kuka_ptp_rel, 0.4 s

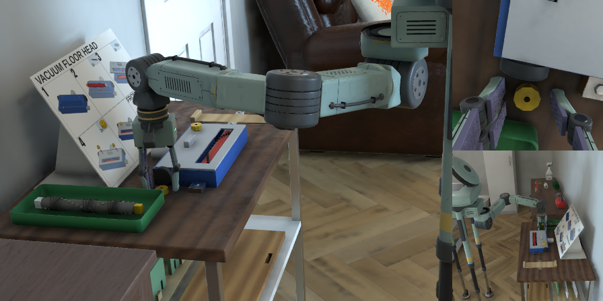R joints -71 101 89 102 -101 -88 47, 700 167 27, 0 0 -100, -98 -21 0, 46. Torso joints 550. Base. Camera 123 1524 696, 28 -88 -38, -96 -27 -8

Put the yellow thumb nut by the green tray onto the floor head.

PTP_REL {A1 0.09, A2 -0.33, A3 0.30, A4 0.05, A5 0.38, A6 0.17, A7 -0.11}
GRIP(6.2)
